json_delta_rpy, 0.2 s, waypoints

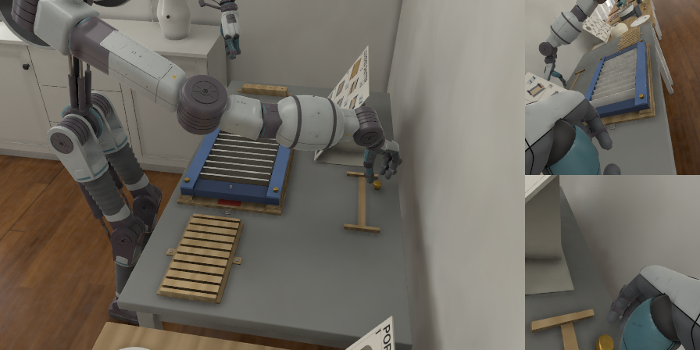R 923 -74 855, 1 0 -100, 71 70 0, 40, tips 21 28 153, 30 88 154, 6 89 155. L 345 433 992, 1 0 -100, -46 89 0, 11, tips 24 -36 133, 26 -81 135, 9 -54 92. Base. Camera 767 -1325 1736, -13 80 -59, 99 17 0

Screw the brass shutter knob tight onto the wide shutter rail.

{"right": {"position": {"x": 0.0, "y": 0.0, "z": -18.0}, "thumb": {"thumb_x": 0.1, "thumb_y": -0.4, "thumb_z": 0.1}, "index": {"index_x": 0.0, "index_y": 0.8, "index_z": -0.1}, "middle": {"middle_x": 0.0, "middle_y": -0.1, "middle_z": 0.0}}, "left": {"position": {"x": 0.2, "y": -0.2, "z": 0.1}, "thumb": {"thumb_x": -0.1, "thumb_y": 0.1, "thumb_z": 0.6}, "index": {"index_x": 0.0, "index_y": -0.7, "index_z": 0.4}, "middle": {"middle_x": 0.0, "middle_y": 0.0, "middle_z": 0.1}}, "base": {"forward": -0.1, "left": 0.0, "turn_left": 0.0}}
